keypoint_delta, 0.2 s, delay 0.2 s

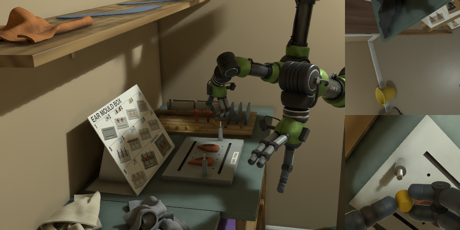R 153 564 1647, 0 100 0, 53 0 -85, 10, tips 0 -14 129, 12 14 131, -12 13 130. L 203 456 908, -52 69 -50, 49 72 48, 126, tips 0 75 145, 12 -74 147, -12 -74 147. Base. Camera 690, -2 31 95, 100 5 0

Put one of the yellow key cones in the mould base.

R511570452502501488498501510t500504498i500495497m500497498 L500500500 B500500500
